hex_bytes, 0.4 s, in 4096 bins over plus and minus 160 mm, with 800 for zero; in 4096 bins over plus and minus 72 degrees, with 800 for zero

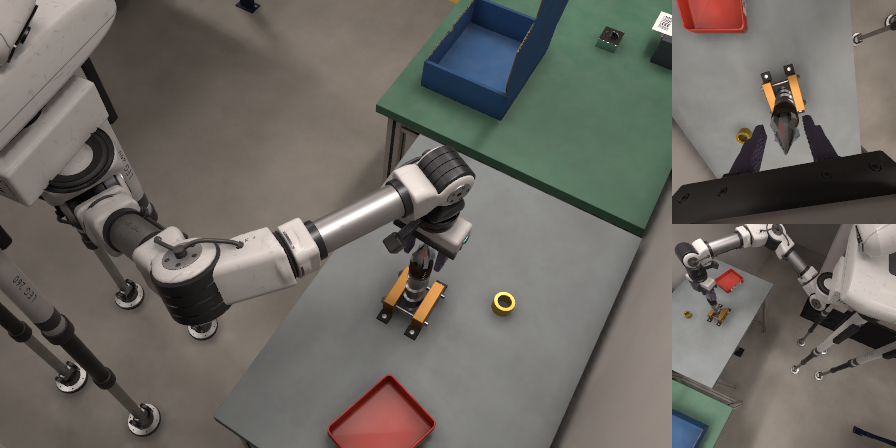R 145 917 508, -1 100 0, -80 -1 59, 48. Base. Camera 1932, 0 85 53, 100 0 0

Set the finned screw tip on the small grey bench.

8048007FF800800800F89800800800
